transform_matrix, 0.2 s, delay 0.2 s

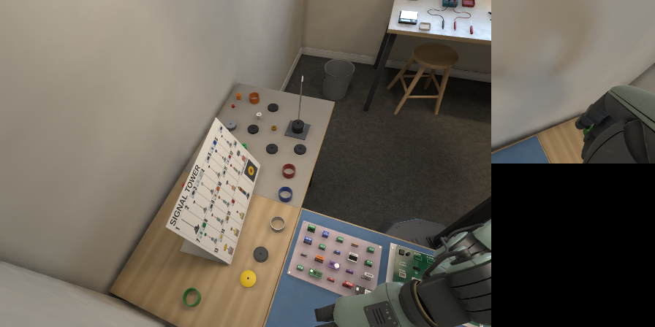R 683 211 342, 0 0 -100, 100 0 0, 93, tips 19 -13 148, 23 124 149, 6 74 132, -17 78 137. Base. Camera 829 209 960, -2 -57 -82, -98 17 -9
matrix: 0.000 1.000 0.000 0.683 1.000 0.000 0.000 0.211 0.000 0.000 -1.000 0.342; gripper: 0.093; thumb: 0.019 -0.013 0.148; index: 0.023 0.124 0.149; middle: 0.006 0.074 0.132; ring: -0.017 0.078 0.137
base: 0.000 0.000 0.000

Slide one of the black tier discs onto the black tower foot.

matrix: 0.000 1.000 0.001 0.683 1.000 0.000 0.000 0.211 0.000 0.001 -1.000 0.342; gripper: 0.081; index: 0.020 0.125 0.148; middle: 0.008 0.052 0.091; ring: -0.014 0.048 0.080
